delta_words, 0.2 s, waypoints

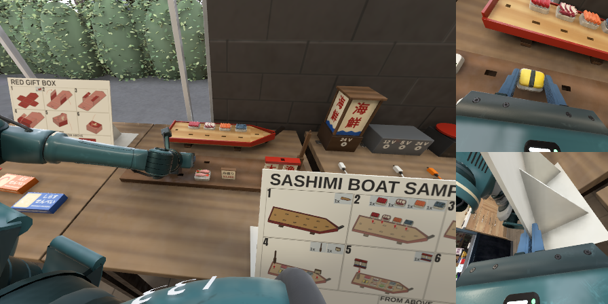R 446 311 81, -88 44 -18, 8 51 86, 3. L -161 422 475, 7 62 78, 100 0 -9, 51. Base. Head 20 40. Camera 1218, 0 64 77, 100 0 0

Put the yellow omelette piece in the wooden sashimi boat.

R up 1 tipaway 0 close 2 L up 14 close 11 B500500500 E500500
